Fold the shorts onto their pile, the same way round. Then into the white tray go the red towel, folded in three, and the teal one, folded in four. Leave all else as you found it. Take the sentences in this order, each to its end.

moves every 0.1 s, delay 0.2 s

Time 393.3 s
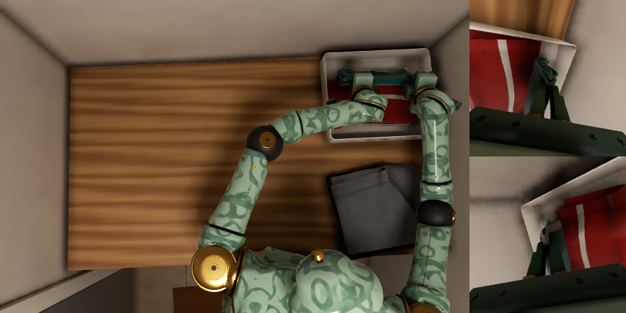C582 R633773345515578560503561421009e631750238 L589773344509579560496440580010e514721281

hold
R494495497
R494494497
hold
hold
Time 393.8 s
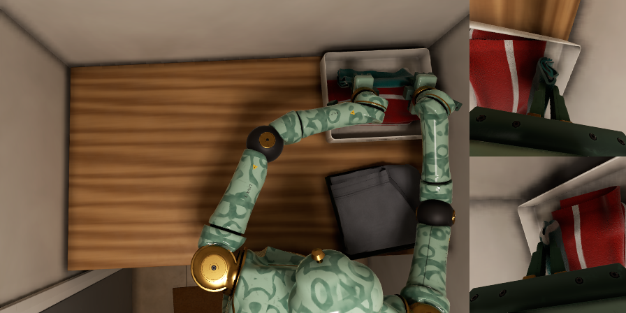C582 R633774344515580558503559419009e631750239 L590773342509580559497441581010e514722281

hold
R495498493500499500500 L498502491498500500500
R496502489498499500500 L498505487497500499500
R497507484496499500500 L499510482496500499500
R497510481495499500500 L500513479494501500500
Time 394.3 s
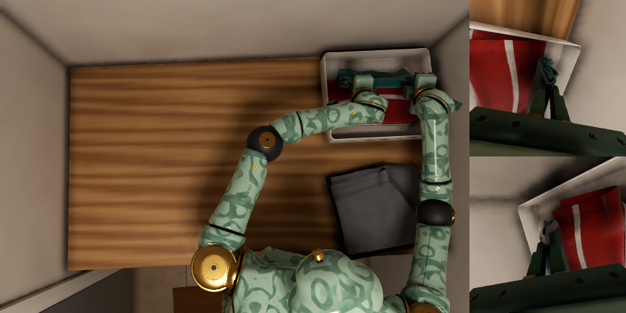C582 R633774343515580558503558419009e631751238 L590774342509581558496442581010e513722281

R497513480495499500500 L500516479493501500500
R497515481494499500500 L499517480493500500500
R497516483494500500500 L498519482494500500500
R498518484493500500500 L499520483493500500500
